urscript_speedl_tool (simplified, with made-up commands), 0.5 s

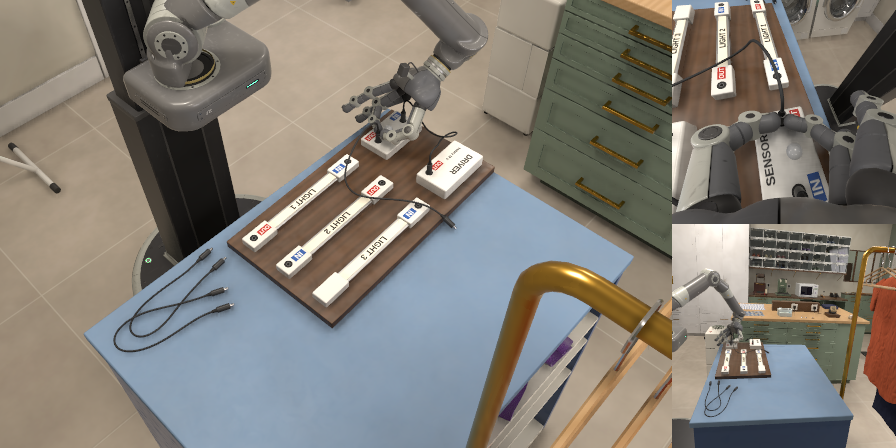R 61 1067 1133, -68 58 -44, -54 2 84, 3, tips 0 -16 160, 30 95 176, 0 10 162, -30 95 176. Base. Camera 1988, -3 77 63, 100 3 0

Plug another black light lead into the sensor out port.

speedl(in_tool([0.007, 0.001, -0.006, 0.00, 0.00, 0.00]), a=5)
rq_move(205)
set_thumb([0.000, -0.062, 0.026])
set_index([0.000, 0.052, -0.035])
set_middle([0.000, 0.091, 0.044])
set_ring([0.000, 0.063, -0.047])
set_base([0.000, 0.000, 0.000])
